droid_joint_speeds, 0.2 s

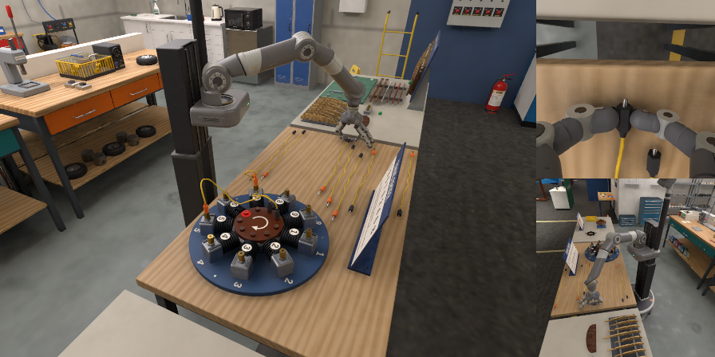R joints -21 69 14 66 -33 54 41, 671 328 845, 3 0 -100, 96 -28 3, 11, tips 0 -19 157, 30 118 162, 0 15 159, -30 118 163. Torso joints 869. Base. Camera 525 -1292 1644, -16 82 -56, 98 18 0

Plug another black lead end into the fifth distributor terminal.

[0.00, 0.00, 0.00, 0.00, 0.00, 0.00, 0.00, 1.00, 0.000, 0.000, 0.000, 0.000, -0.019, 0.015, 0.000, -0.007, 0.000, 0.000, -0.010, 0.008, 0.000, 0.000, 0.000, 0.00]
